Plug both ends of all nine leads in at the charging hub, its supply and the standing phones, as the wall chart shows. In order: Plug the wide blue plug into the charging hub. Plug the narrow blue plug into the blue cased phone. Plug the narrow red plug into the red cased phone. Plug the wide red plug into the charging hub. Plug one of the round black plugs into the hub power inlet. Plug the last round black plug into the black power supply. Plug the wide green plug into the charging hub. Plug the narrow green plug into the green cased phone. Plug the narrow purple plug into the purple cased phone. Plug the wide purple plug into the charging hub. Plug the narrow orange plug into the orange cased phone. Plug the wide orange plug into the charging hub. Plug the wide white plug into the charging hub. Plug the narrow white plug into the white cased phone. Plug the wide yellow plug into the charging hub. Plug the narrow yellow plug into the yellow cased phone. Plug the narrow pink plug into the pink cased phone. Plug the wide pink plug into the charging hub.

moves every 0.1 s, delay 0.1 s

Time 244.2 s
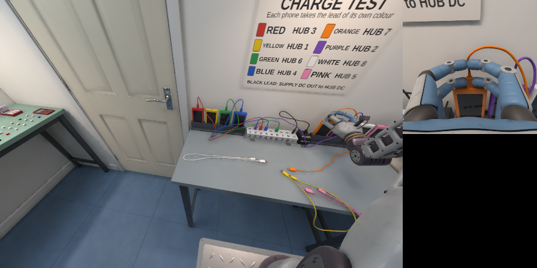C542 R667597390517494598599500483000t518490632i518503631m482511630r482487630e619520298 E509542

R500499496t500478501i500530501m500522501r500479501
R499498492t500487501i500521501m500516501r500485501
R497499487499501501500i500508500m500507500r500494500
R493498482497502504500m500501500
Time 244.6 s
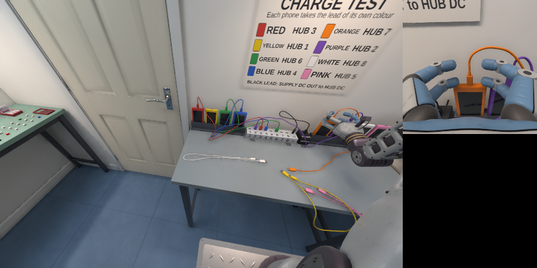C542 R667597388517494598599500483045t518469631i518530630m482530630r482470630e619519297 E509542

R491498480493504507500
R487501483487508513500
R483505486482512519500t500501500
R478508486481514522500
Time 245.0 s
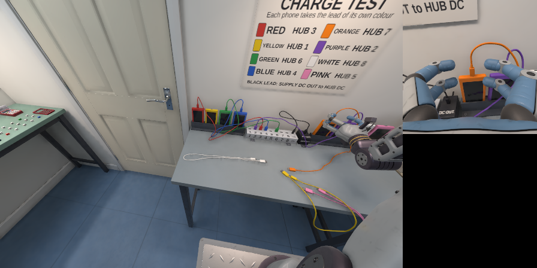C542 R664597381523505597597508477047t518468631i518532630m482531630r482469630e615510293 E509542

R475512484481514522500
R472516482481514522500
R469518480481515522500
R467520477481516522500
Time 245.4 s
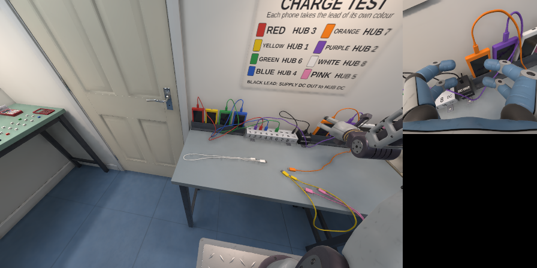C542 R654603374534538586585527454046t518469631i518532630m482531630r482469630e600496289 E509542

R465521474481516522500
R465522471481517522500
R466523470481518521500
R468523469482518520500
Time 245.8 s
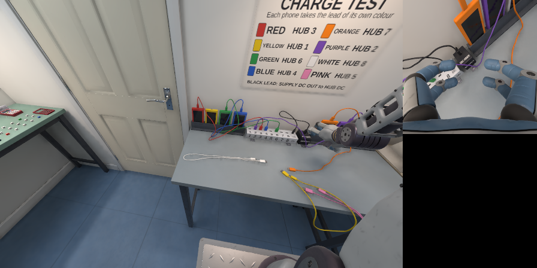C542 R641612363535569564562535429046t518469631i518532630m482531630r482469630e588488286 E509542

R470522469482519520500
R474522470482520520500
R477520473483521519500
R481520475483521518500
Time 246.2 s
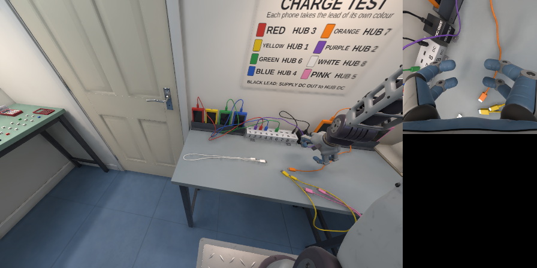C542 R628622350526590536531528409046t518469631i518532630m482531630r482469630e583486286 E509542

R485518479484521517500
R491516485485520516500
R495513490488517513500
R498510494491513510500
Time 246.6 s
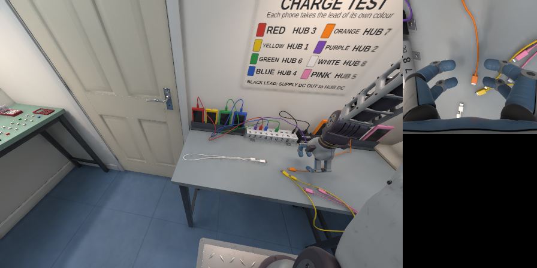C542 R621629340510599510497510401046t518469631i518532630m482531630r482469630e585489290 E509542

R499507497494509507500
R501505499
R501504500
R500502500500500500500
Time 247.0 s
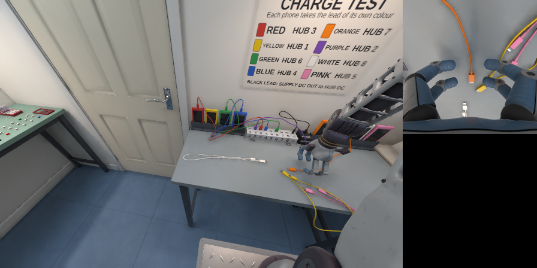C542 R620632338500600500483500401046t518469631i518532630m482531630r482469630e588493294 E509542

R500501501
hold
R500501500
hold
hold
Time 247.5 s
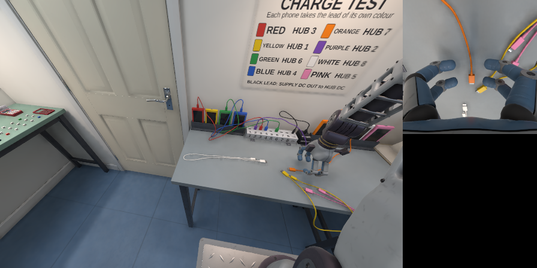C542 R620633338500600500483500401046t518469631i518532630m482531630r482469630e589493294 E509542

hold
R499504500t500504500i500498501m500498501r500502501
R497509499t500506500i500495501m500496501r500505501
R496513499i500495500m500495500r500505500
R496512498t500504500i500495500m500495500r500505500
